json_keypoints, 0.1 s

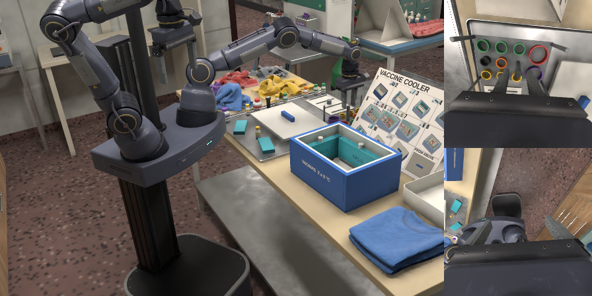R 332 -200 504, 0 0 -100, 0 -100 0, 110. L 465 648 89, 0 0 -100, -50 -86 0, 35. Base. Camera 1124 -1027 883, -56 68 -48, 80 59 -10
{"right": {"points": [331.9, -200.0, 624.0, 331.7, -135.1, 503.9, 331.7, -265.1, 504.0]}, "left": {"points": [464.9, 648.3, 209.1, 450.7, 624.0, 89.2, 478.5, 671.8, 88.9]}, "base": [0.0, 0.0, 0.000]}

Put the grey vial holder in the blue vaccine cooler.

{"right": {"points": [332.0, -200.2, 624.0, 331.6, -135.2, 504.0, 331.5, -265.2, 504.0]}, "left": {"points": [464.4, 648.3, 196.3, 450.4, 624.1, 76.4, 478.2, 671.8, 76.2]}}
